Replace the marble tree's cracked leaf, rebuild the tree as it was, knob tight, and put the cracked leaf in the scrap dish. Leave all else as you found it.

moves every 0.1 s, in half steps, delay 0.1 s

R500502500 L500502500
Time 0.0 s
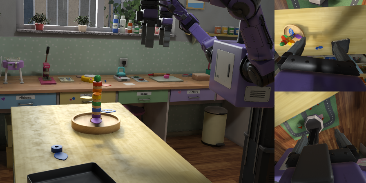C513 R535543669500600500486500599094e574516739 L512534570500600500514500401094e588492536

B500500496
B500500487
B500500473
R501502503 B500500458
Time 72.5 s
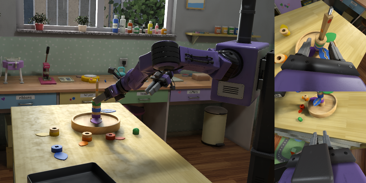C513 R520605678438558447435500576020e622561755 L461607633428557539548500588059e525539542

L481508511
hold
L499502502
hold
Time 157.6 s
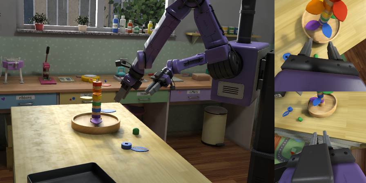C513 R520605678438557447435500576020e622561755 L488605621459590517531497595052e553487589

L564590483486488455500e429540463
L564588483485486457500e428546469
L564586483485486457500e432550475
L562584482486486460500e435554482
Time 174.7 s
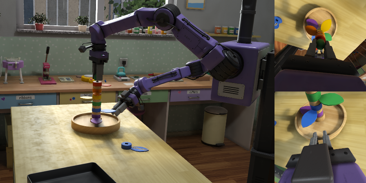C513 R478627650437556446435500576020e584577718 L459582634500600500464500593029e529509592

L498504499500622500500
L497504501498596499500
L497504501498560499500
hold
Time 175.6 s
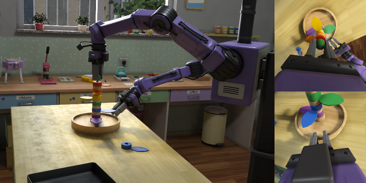C513 R478627650437556446435500576020e584577718 L459582634500600500536500593029e527511587

L497506501
L495506502
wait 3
L495506502500478500510
L495506502500452500500
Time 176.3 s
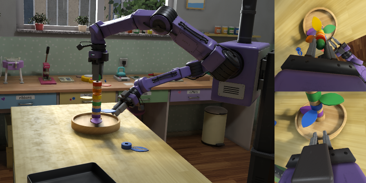C513 R478627650437556446435500576020e584577718 L459582634500600501536499593032e526511587

L496506500498414499500
L498506499498388499500
L498504499498368499500
L497504501500362500500e521484539
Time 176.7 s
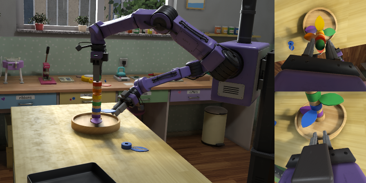C513 R478627650437556446435500576020e584577718 L459583634500600500490500599039e528510591

L497504501500358500500
L496504500500358500500
L496504500498358499500
L496504500498360499500
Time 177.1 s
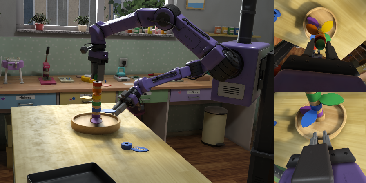C513 R478627650437556446435500576020e584577718 L459583634500600500422500562039e531508597

L496504500498360499500
L497506501500358500500
L497506501500358500500
L497506501500358500500
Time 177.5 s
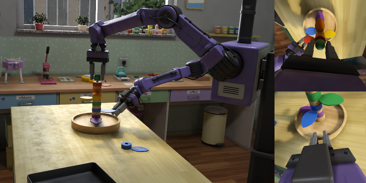C513 R478627650437556446435500576020e584577718 L459583634500600500401500487039e534508603

L496504500500360500500
L496504500500360500500
L497504501501358498500
L497506501501358498500
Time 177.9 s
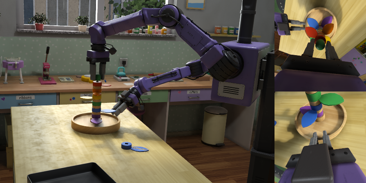C513 R478627650437556446435500576020e584577718 L459583634499600500440500420039e536508607

L497506501501358498500e512506530
L496506500500358500500
L496504500500358500500
L497504501500360500500
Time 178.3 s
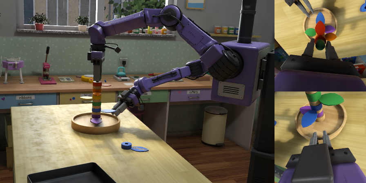C513 R478627650437556446435500576020e584577718 L459583634500600500516500401039e537509612

L497504501500360500500
L497504501500360500500
L496504500500358500500
L496504500500358500500
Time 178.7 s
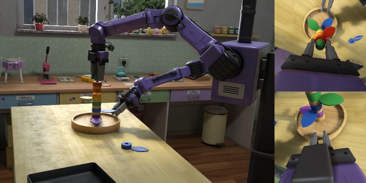C513 R478627650437556446435500576020e584577718 L459583634500600500582500442039e539510615

L496506500501358498500e505514521
L497504501501362498500
L497506501501380498500
L496504503500406500500
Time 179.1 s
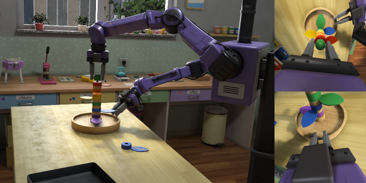C513 R478627650437556446435500576020e584577718 L459583634500600500598500518039e540512618

L497506501498442499500
L496504500500474500461
L496504500500512500500
L496504500500546500500
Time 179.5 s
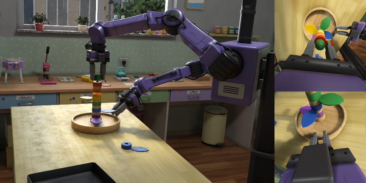C513 R478627650437556446435500576020e584577718 L459583634500600500587500549029e540513619

L497504501500584500500
L497504501500614500500
L496504500500632500500e497492487
L496504500500638500500
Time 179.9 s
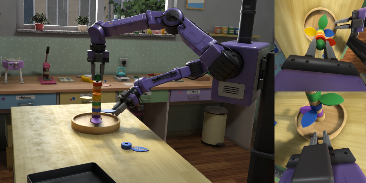C513 R478627650437556446435500576020e584577718 L459583634500600500600500504029e539512617

L496504500500640500500
L496504500500642500500
L496504500500642500500
L496504500500642500500
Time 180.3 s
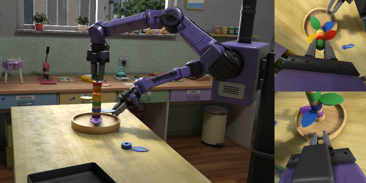C513 R478627650437556446435500576020e584577718 L459583634500600500573500432029e538510614

R499522502 L496504500500642500500e495490479
L496504500500642500500
L495504502500642500500
L495504502500642500500
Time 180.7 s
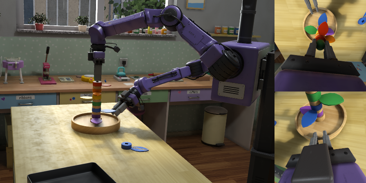C513 R478627650437556446435500576020e584577718 L459583634500600499502499400029e537509610

L495504502501642498500
L495504502501642498500
L495504502501642498500e491494473
L495504502501640498500
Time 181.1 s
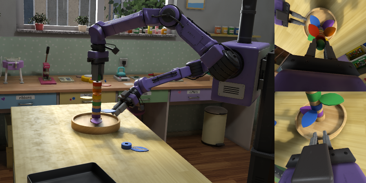C513 R478627650437556446435500576020e584577718 L459583634500600499429499429029e535508605

L496504503501640498500
L496504503501642498500
L496504503501642498500
L496504503501642498500
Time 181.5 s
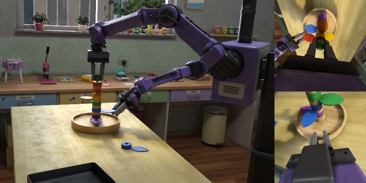C513 R478627650437556446435500576020e584577718 L459583634499600500400499501029e533507601

L496504503501642498500
L496504503501642498500
L496504503499642497500
L496504503499642497500
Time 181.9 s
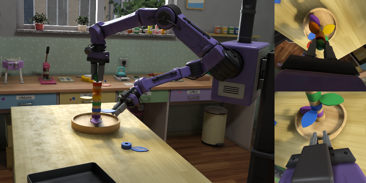C513 R478627650437556446435500576020e584577718 L459583634499600500431499573029e530508595

L497504501498640499500
L497504501498638499500e488510474
L497504501498618499500
L497504501498594499500
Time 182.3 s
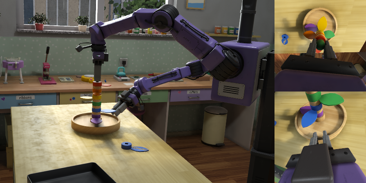C513 R478627650437556446435500576020e584577718 L459583634500600500503500600029e528510590

L497504501498558499500
hold
hold
hold
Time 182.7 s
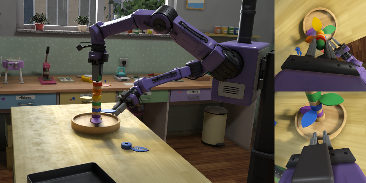C513 R478627650437556446435500576020e584577718 L459583634500600500536500593029e527511588

hold
L497504501498478499511
L497504501498452499500
L497504501498416499500
